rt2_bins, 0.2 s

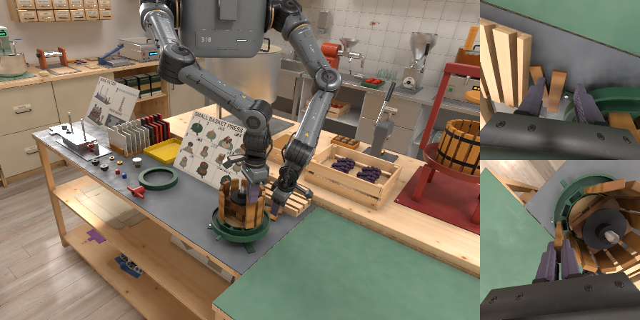R 498 23 211, 1 0 -100, -99 -13 -1, 11. L 386 168 74, -28 -3 -96, 66 -73 -17, 49. Base. Camera 1358 -256 817, -86 23 -46, 23 97 5

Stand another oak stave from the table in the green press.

0 121 128 124 129 128 128 239 123 128 115 131 124 128 123 128 128 128
